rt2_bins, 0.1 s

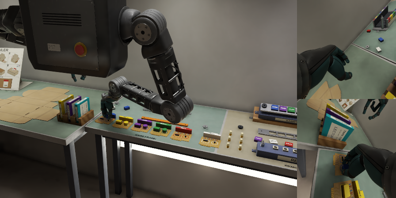R 295 75 37, 0 0 -100, 54 84 0, 16, tips 15 29 124, 25 58 125, 6 61 125, -10 43 56. L 424 325 173, 0 0 -100, -94 35 0, 33, tips 15 -23 124, 24 -71 125, 6 -71 125, -10 -40 66. Base. Camera -816 -567 650, 87 32 -38, 35 -94 0

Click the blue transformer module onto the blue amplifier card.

0 129 129 126 129 128 128 252 128 128 128 128 128 128 128 128 128 128 128 128 128 128 128 128 128 128 167 128 128 128 128 128 128 128 128 128 128 128 128 128 128 128
